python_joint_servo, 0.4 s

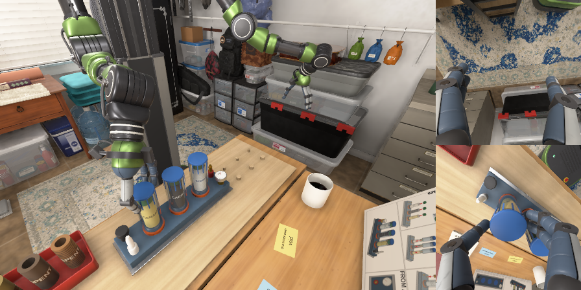R joints -4 22 73 -27 -66 -134, 658 -226 1021, -1 0 -100, -80 61 1, 61, tips 0 -40 146, 12 38 146, -12 38 146. L joints 41 33 46 -26 -110 -43, 442 593 970, 0 0 -100, -100 0 0, 126, tips 0 75 145, 12 -74 147, -12 -74 147. Torso joints 838. Base. Camera 1014 -248 1383, -68 44 -59, 55 84 -1
right.servo_j([-0.068, 0.390, 1.270, -0.476, -1.151, -2.340])
right.gripper.move(0.061)
right.move_thumb(0.000, -0.040, 0.146)
right.move_index(0.012, 0.038, 0.146)
right.move_middle(-0.012, 0.038, 0.146)
left.servo_j([0.713, 0.584, 0.807, -0.462, -1.919, -0.754])
left.gripper.move(0.126)
left.move_thumb(0.000, 0.075, 0.145)
left.move_index(0.012, -0.074, 0.147)
left.move_middle(-0.012, -0.074, 0.147)
torso.move(0.838)
base.move(0.000, 0.000, 0.000)

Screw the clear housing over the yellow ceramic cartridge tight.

right.servo_j([-0.012, 0.344, 1.336, -0.153, -0.993, -2.896])
right.gripper.move(0.050)
right.move_thumb(0.000, -0.035, 0.146)
right.move_index(0.012, 0.033, 0.146)
right.move_middle(-0.012, 0.033, 0.146)
left.servo_j([0.713, 0.586, 0.803, -0.462, -1.918, -0.753])
